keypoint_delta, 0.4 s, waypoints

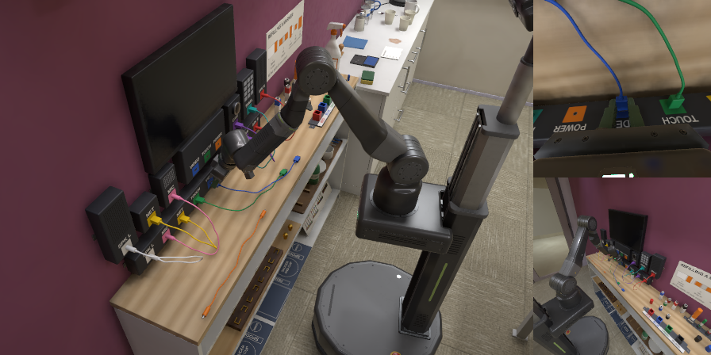R -179 1049 1132, -38 91 17, -42 0 -91, 19. Base. Camera 1113, 0 67 74, 100 0 0

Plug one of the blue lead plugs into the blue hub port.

R483499508491499483507499517 B499500501
